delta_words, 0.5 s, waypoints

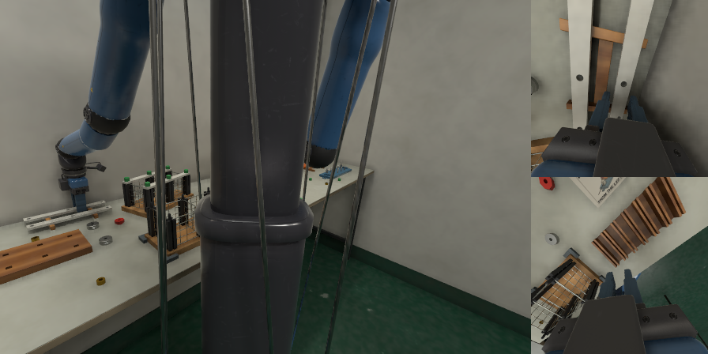R -38 274 884, 0 100 1, 94 0 33, 19. L -663 412 820, -8 99 7, -76 -10 64, 34. Base. Camera 439, 2 30 95, 100 -7 0

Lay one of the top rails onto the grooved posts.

R right 0 tipaway 0 L up 16 tipaway 0 close 34 B500500499
